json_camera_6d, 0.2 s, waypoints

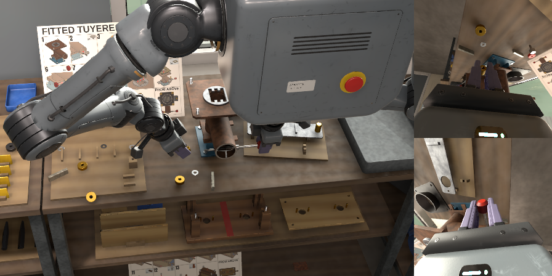R 154 17 1658, -8 48 87, 14 87 -47, 24. L -65 32 1629, 37 42 83, -44 -71 55, 15. Base. Camera 2075, 4 -72 -69
{"right": {"position": [0.154, 0.017, 1.658], "rotation": [0.986, -0.087, 0.139, 0.144, 0.870, -0.471], "gripper": 0.024}, "left": {"position": [-0.065, 0.032, 1.629], "rotation": [-0.821, 0.565, 0.081, -0.436, -0.712, 0.551], "gripper": 0.015}, "base": [0.000, 0.000, 0.000]}

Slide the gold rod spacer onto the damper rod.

{"right": {"position": [0.151, 0.018, 1.657], "rotation": [0.986, -0.085, 0.146, 0.145, 0.870, -0.472], "gripper": 0.001}, "left": {"position": [-0.065, 0.034, 1.628], "rotation": [-0.890, 0.434, 0.137, -0.303, -0.789, 0.535], "gripper": 0.000}, "base": [0.000, 0.000, 0.000]}
